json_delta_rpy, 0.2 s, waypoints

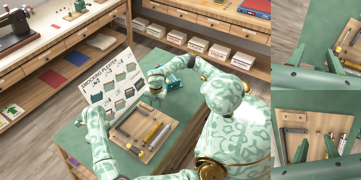R 460 -113 117, 0 -1 -100, -99 -17 0, 38. L 542 260 184, 0 0 -100, 0 -100 0, 52. Base. Camera 107 659 1097, 37 -60 -71, -87 -49 -4

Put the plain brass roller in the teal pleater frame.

{"right": {"position": {"x": -18.5, "y": 67.5, "z": -0.6}, "rotation": {"roll": 0.5, "pitch": 0.0, "yaw": -8.9}}, "left": {"position": {"x": 0.2, "y": 0.1, "z": -0.4}}}
